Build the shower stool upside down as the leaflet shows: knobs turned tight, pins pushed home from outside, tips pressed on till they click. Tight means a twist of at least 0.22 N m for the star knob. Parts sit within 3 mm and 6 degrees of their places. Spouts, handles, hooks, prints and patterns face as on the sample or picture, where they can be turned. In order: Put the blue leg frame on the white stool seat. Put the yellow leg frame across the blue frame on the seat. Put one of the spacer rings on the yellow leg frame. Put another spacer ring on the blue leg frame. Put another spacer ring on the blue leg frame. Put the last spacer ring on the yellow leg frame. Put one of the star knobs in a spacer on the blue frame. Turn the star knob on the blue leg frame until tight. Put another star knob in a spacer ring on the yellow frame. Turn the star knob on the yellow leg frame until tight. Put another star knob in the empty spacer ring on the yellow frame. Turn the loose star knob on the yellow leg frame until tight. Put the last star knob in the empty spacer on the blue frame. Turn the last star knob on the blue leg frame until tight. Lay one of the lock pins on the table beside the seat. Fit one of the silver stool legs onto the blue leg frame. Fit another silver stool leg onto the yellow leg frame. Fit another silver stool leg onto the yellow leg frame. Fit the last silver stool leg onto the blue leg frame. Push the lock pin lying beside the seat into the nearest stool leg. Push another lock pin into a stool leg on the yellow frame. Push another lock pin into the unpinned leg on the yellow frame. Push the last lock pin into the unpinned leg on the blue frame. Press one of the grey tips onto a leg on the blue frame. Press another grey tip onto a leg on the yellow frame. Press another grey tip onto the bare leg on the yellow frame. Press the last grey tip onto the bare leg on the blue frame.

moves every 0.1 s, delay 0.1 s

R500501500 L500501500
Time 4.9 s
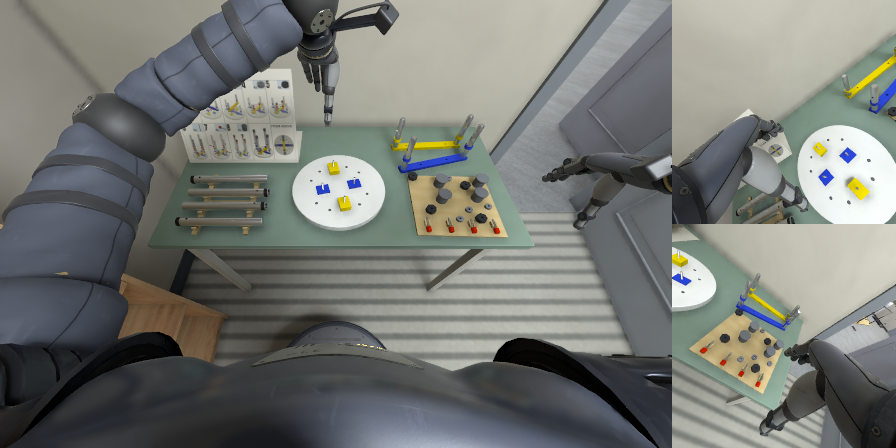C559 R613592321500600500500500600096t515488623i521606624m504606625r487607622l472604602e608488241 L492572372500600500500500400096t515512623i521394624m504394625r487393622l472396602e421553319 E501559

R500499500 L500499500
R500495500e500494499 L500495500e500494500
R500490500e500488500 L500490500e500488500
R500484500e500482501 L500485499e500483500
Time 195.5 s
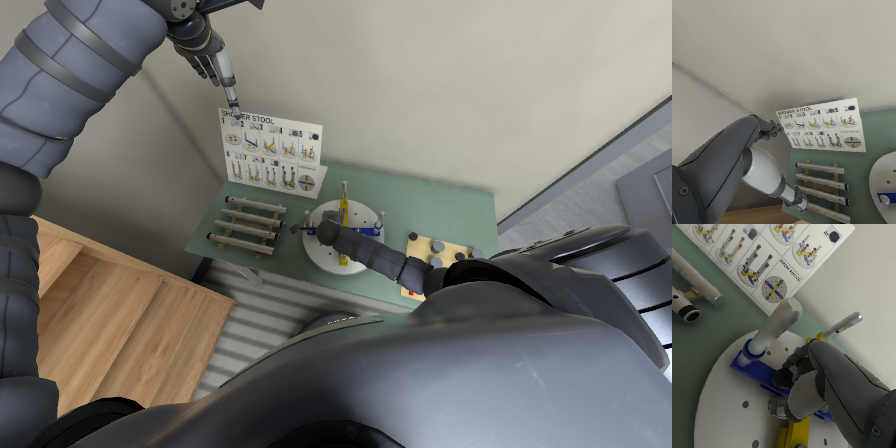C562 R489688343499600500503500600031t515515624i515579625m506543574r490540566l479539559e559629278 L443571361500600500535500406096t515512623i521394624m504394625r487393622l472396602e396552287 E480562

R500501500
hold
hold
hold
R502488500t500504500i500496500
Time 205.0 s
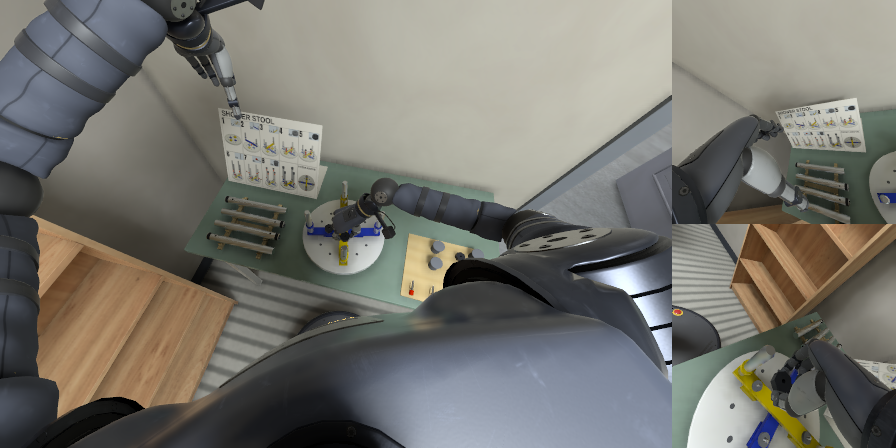C562 R504671326501600500403501475015t515527624i515568625m506545562r490542556l478542551e593606299 L443571361500600500535500406096t515512623i521394624m504394625r487393622l472396602e396552287 E480562

R500522499
R500510499
hold
hold
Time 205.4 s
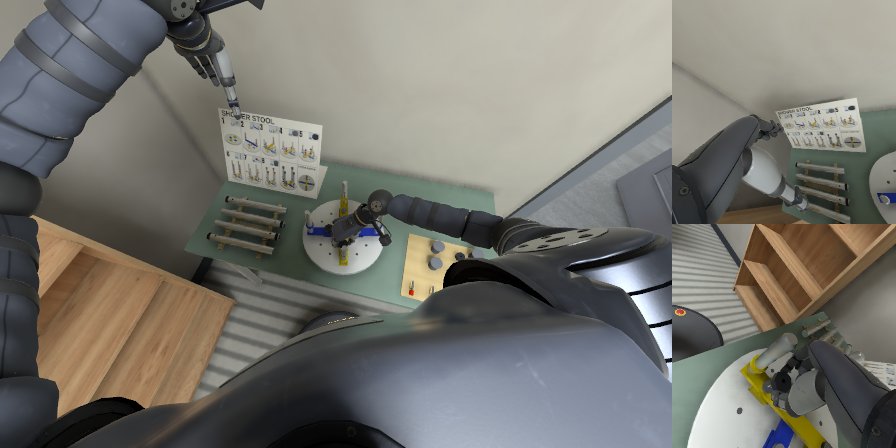C562 R503679325500600500403500474015t515527624i515568625m506545562r490542556l478542551e591608298 L443571361500600500535500406096t515512623i521394624m504394625r487393622l472396602e396552287 E480562

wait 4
R500502500
R500504500
R500506500
R500507499
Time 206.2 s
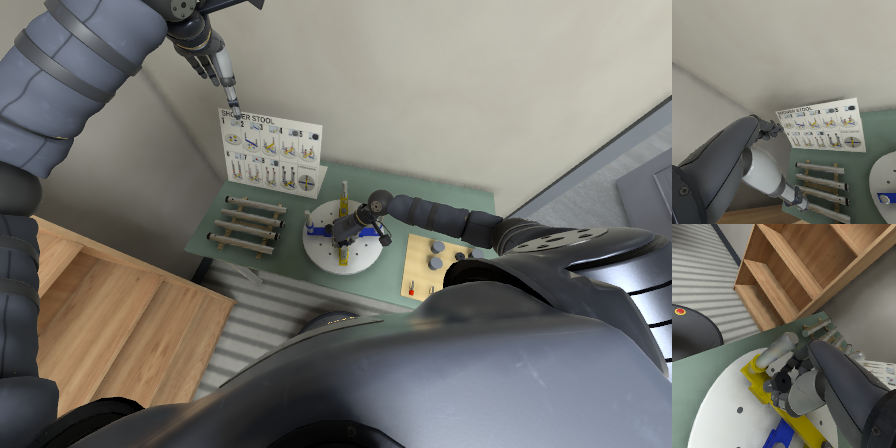C562 R503680326500600500403500474015t515527624i515568625m506545562r490542556l478542551e591608298 L443571361500600500535500406096t515512623i521394624m504394625r487393622l472396602e396552287 E480562

R500507499
R500507499
R500507500
R500507500
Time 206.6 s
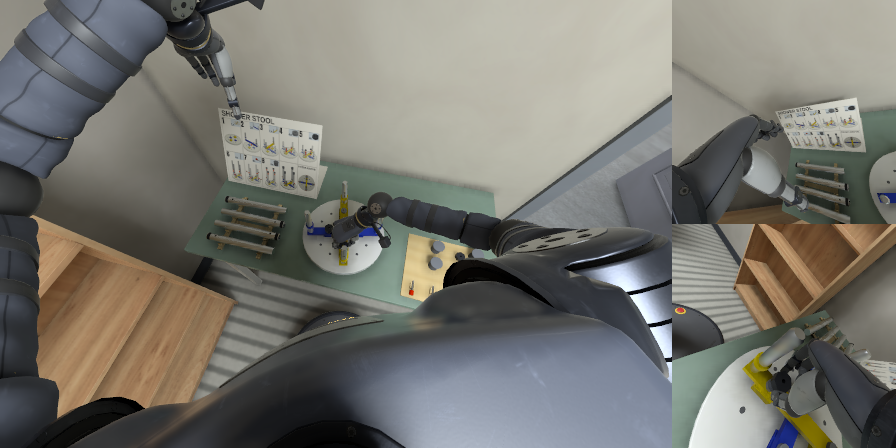C562 R504682325500600500403500474015t515527624i515568625m506545562r490542556l478542551e591609298 L443571361500600500535500406096t515512623i521394624m504394625r487393622l472396602e396552287 E480562

R500506500
R500505500
hold
hold
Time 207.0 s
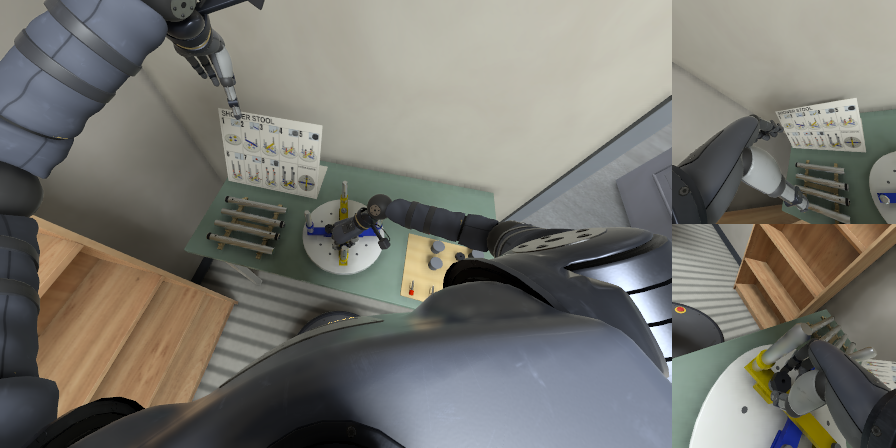C562 R504684325500600500403500474015t515526624i515567625m506545562r489542556l478542551e590610297 L443571361500600500535500406096t515512623i521394624m504394625r487393622l472396602e396552287 E480562

Rt501509498i502491498m500500501r500500501l500500501
Rt500496500i500504500m500500502r500499502
Rt498496500i502505500m500500503r500499503l500499502
Rt492498500i507503500l501499502
Rt486502500i513498500m500500502r500500502l501499502
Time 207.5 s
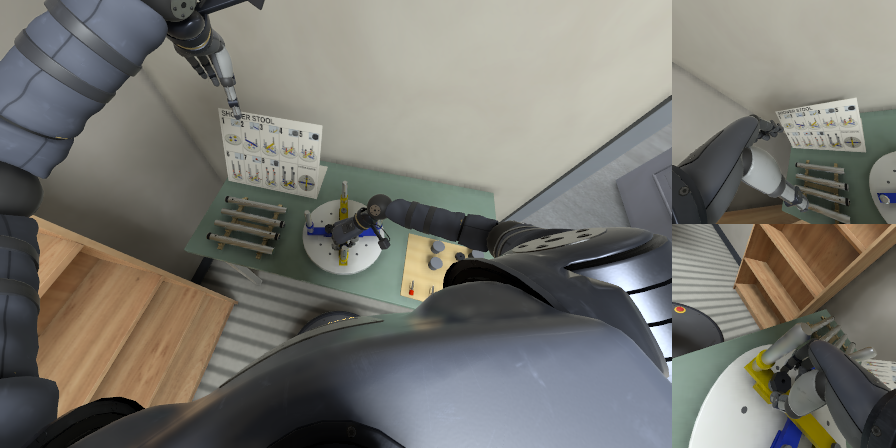C562 R504684325500600500403500474020t514523624i516571625m506545565r490541558l478541552e590610297 L443571361500600500535500406096t515512623i521394624m504394625r487393622l472396602e396552287 E480562

Rt483507500i515493500m500499502
Rt489509500i511491500r500500502l500500501
Rt499512500i502489499m500500502l500500501
Rt510515499i494485497
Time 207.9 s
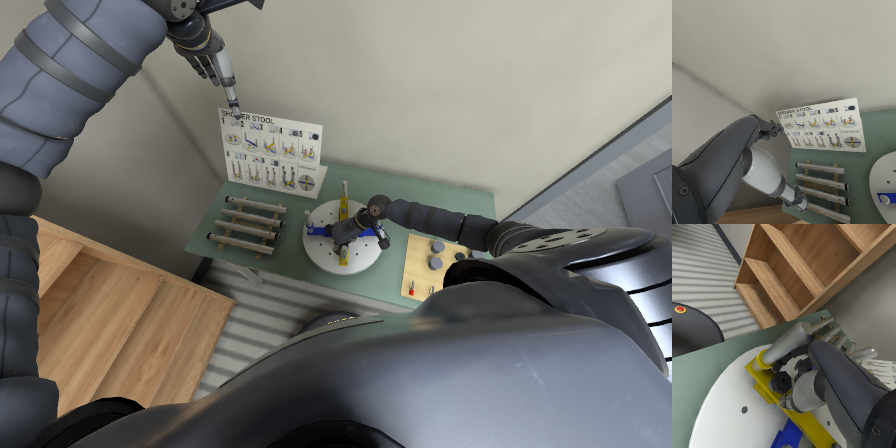C562 R504684325500600500403500474010t497529624i533564626m506544567r490541560l478541554e590610297 L443571361500600500535500406096t515512623i521394624m504394625r487393622l472396602e396552287 E480562

Rt514517497i490483494
Rt516511499i492486495l501500501
Ri492487495r500500501
Rt516512498m500500501
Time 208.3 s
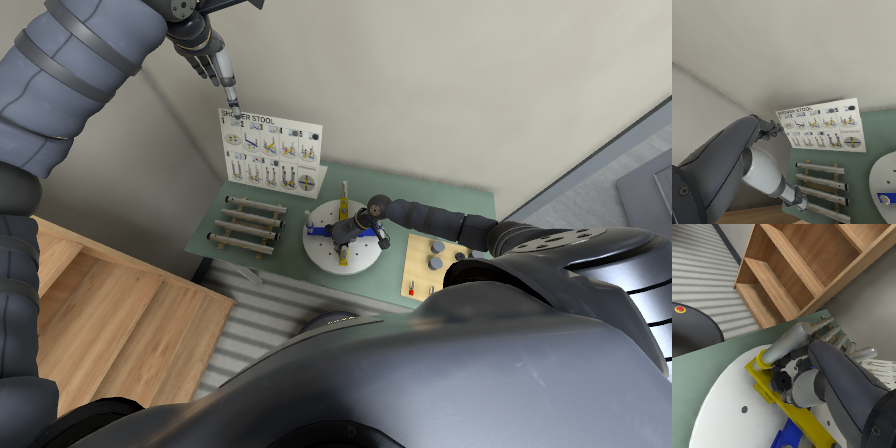C562 R504684325500600500403500474005t500533624i530561626m506545568r490541561l478540555e590610297 L443571361500600500535500406096t515512623i521394624m504394625r487393622l472396602e396552287 E480562

Rt515513497i491486494
Rt516515495
Ri492485493
Rt515518494i493484493
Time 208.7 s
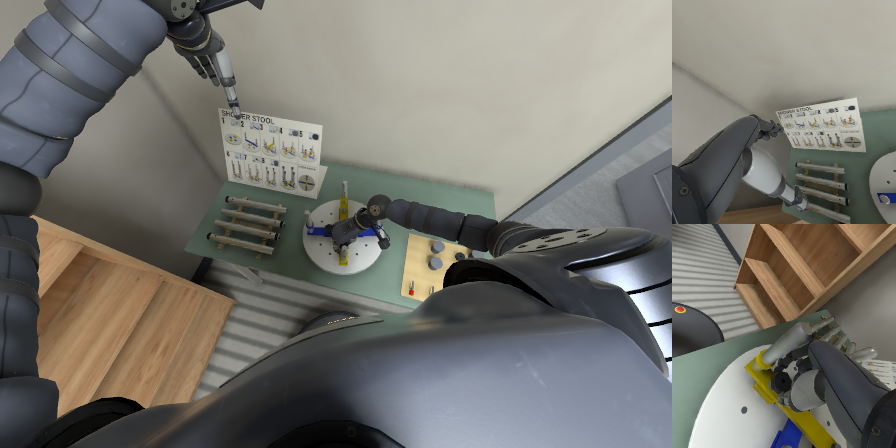C562 R504684325500600500403500474012t505528625i524565626m506545569r490541562l478540556e590610297 L443571361500600500535500406096t515512623i521394624m504394625r487393622l472396602e396552287 E480562

Rt514519494
Ri497482494
Rt504500499i498501500
Rt501497499i499504500
